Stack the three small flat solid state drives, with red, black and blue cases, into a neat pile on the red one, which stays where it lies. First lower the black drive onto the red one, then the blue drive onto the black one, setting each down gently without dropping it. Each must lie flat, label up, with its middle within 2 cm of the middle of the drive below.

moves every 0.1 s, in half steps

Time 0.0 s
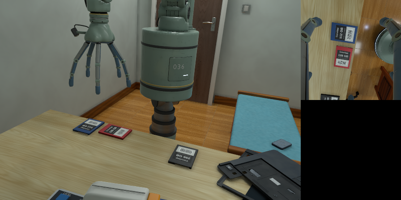C523 R459565446500600500592500539182t500400692i595469692m559581692r441581692l405469692e477451481

hold
R507502495t500506500i494502500m497495500r503495500l506502500
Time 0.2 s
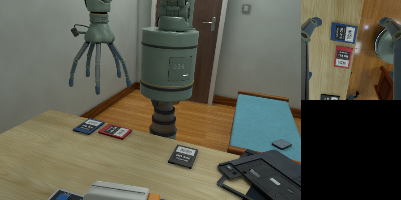C523 R460565446500600500592500539182t500400692i595469692m559581692r441581692l405469692e477451481

R521506487500502500500t500512500i489504500m493491500r507491500l511504500
R541514473500508500500t500511500i489503500m493491500r507491500l511503500
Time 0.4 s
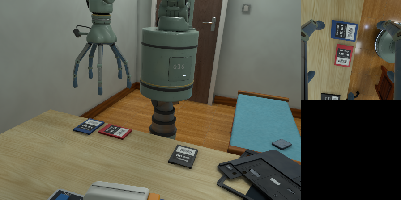C523 R463566444500600500593500538167t500410692i585472692m553573692r447573692l415472692e478451479

R563520458500516500500t500508500i490503500m494491500r506491500l510503500
R582526446500524500500t500505500i490503500m494491500r506491500l510503500
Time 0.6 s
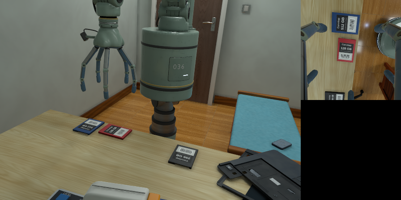C523 R470568439500600500595500531155t500415692i579474692m549567692r451567692l421474692e483452475

R592530440500528500500t500505500i490503500m494491500r506491500l510503500
R598532438500532500500t500506500i496501500m498497500r502497500l504501500
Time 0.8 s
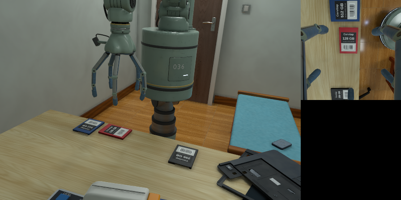C523 R478571434500600501597500523146t500417692i574476692m546563692r454563692l426476692e490455469

R599532437498532499500t500508500i496501500m498497500r502497500l504501500
R600530435497532501500t500503500i499500500m500499500r500499500l501500500
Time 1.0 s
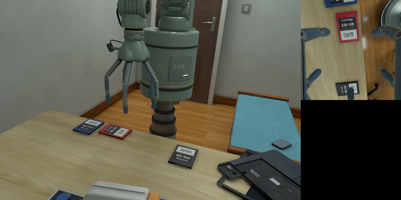C523 R491575426500600501600500508139t500424692i572477692m544561692r456561692l428477692e498458463

R598530434497534501500t500508501i482506501m488484501r512484501l518506501
R600532435498534499500t500500499i498501500m499499500r501499500l502501500
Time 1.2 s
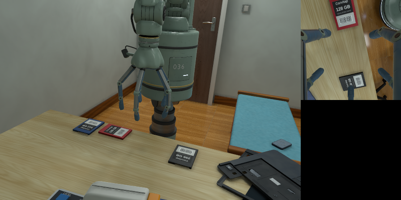C523 R499577421500600501600500498130t500425692i567478692m541557692r459557692l433478692e507462457

R598530434498532499500t500504500i496501500m498497500r502497500l504501500
R597534436498532499500t500500499i507498499m505506499r495506499l493498499
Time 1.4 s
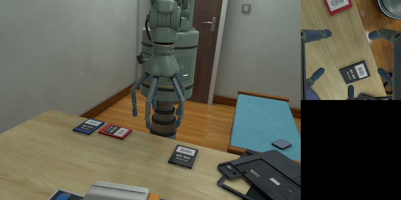C523 R512581412500600502599500483127t500427692i565479692m540555692r460555692l435479692e516468452

R597538436496532500500
R586548446496530500500l496499499
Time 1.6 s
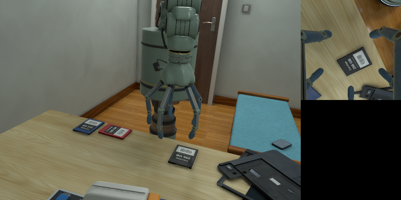C523 R523586406500600501596500472132t500427691i568478692m542558692r458558692l432478692e524474448

R570558455497524501500
R545556466497516501500i501500500
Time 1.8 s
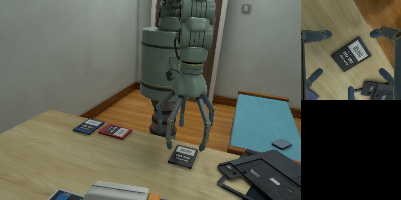C523 R530592401500600501593501464132t500427691i569478692m543559692r457559692l431478691e530483445

R521548484
R503528499497502498500
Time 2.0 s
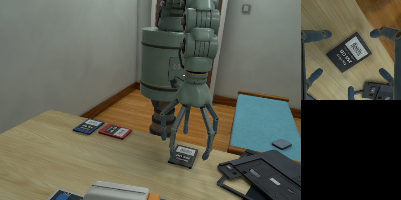C523 R532597400500600501593501462132t500427691i569478692m543559692r457559692l431478691e533489443

R497510501
hold
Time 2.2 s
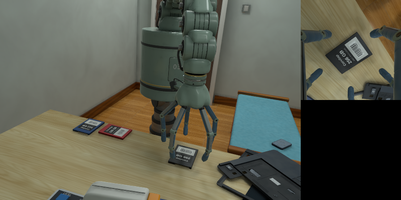C523 R531597400500600500593500462132t500427691i569478692m543559692r457559692l431478691e532489443

R498500499
hold
hold
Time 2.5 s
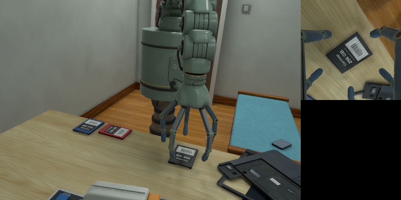C523 R531597400501600500593499462132t500427691i569478692m543559692r457559692l431478691e532489444

hold
R500506500
R500510500
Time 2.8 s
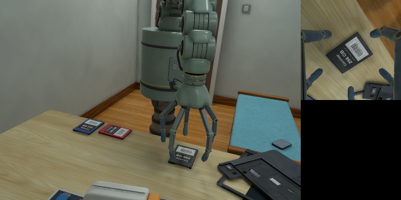C523 R531598400501600500593499462132t500427691i569478692m543559692r457559692l431478691e532489444

R497512501
R497510501
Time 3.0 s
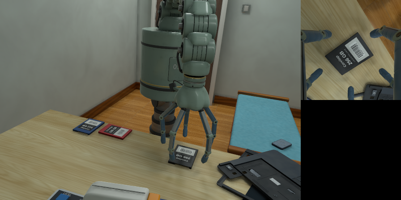C523 R531599400500600500593500462132t500427691i569478692m543559692r457559692l431478691e532491443

R498510499
R500510500
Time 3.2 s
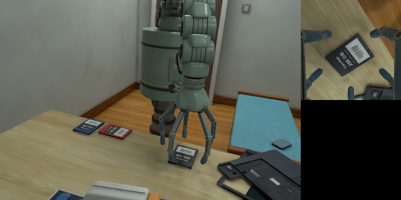C523 R531600400501600500593500462132t500427691i569478692m543559692r457559692l431478691e532492443

R500510500
R500510500
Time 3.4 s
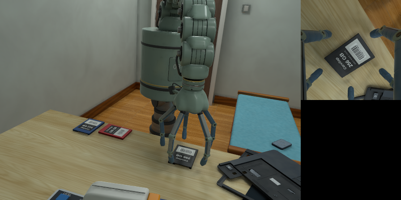C523 R531601401500600500593500462132t500427691i569478692m543559692r457559692l431478691e532492443

R500512500
R500512500
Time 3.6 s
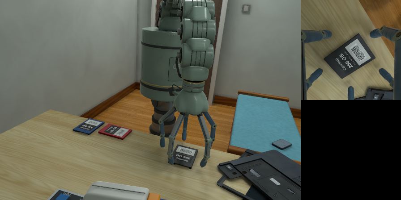C523 R531603400500600500593500462132t500427691i569478692m543559692r457559692l431478691e532493443

R500510500
R500510500
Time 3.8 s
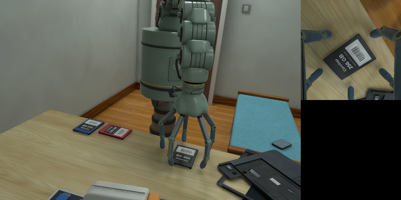C523 R531604400500600500593500462132t500427691i569478692m543559692r457559692l431478691e532495443

R500510500
R500510500
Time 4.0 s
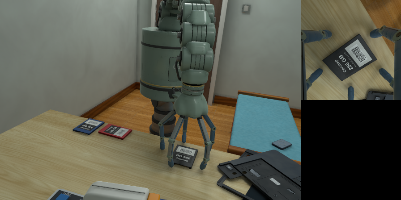C523 R531605400501600500593500462132t500427691i569478692m543559692r457559692l431478691e532496443

R500508500
R499508502
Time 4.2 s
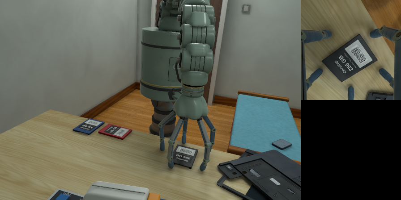C523 R531605400501600500593500462132t500427691i569478692m543559692r457559692l431478691e532496443

R499508502
R500500500
